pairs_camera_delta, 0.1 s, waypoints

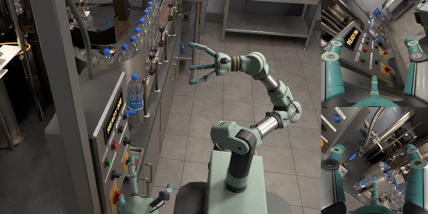R 125 -165 1343, -100 1 8, 3 -86 52, 142, tips 0 -82 147, 71 41 147, -71 41 147. L -54 209 942, -2 -50 87, 97 20 14, 142, tips 0 82 147, 71 -41 147, -71 -41 147. Camera 2119, 1 -78 -62

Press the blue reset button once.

R: position x=-1 y=+24 z=+20 | L: position x=+0 y=+24 z=+19 rotation rx=+0.0 ry=+0.0 rz=+0.0
